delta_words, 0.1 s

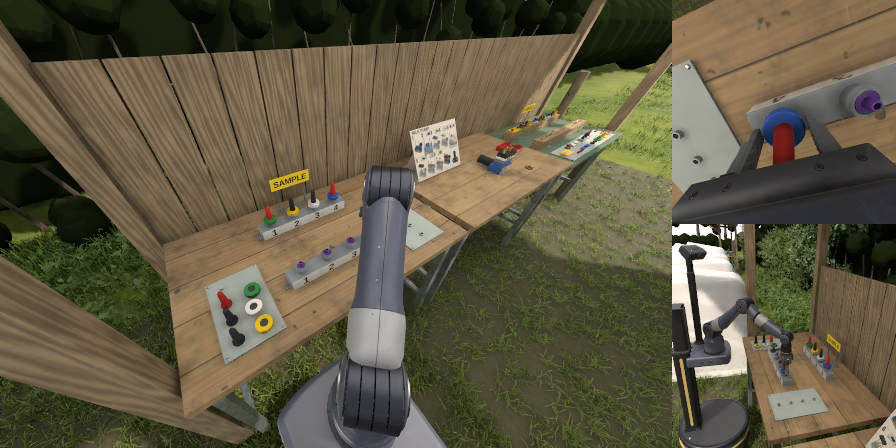R 149 639 681, 0 100 -1, -86 0 -52, 63. Base. Camera 1579, 0 67 74, 100 0 0

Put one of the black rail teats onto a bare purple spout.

R up 7 B500500500
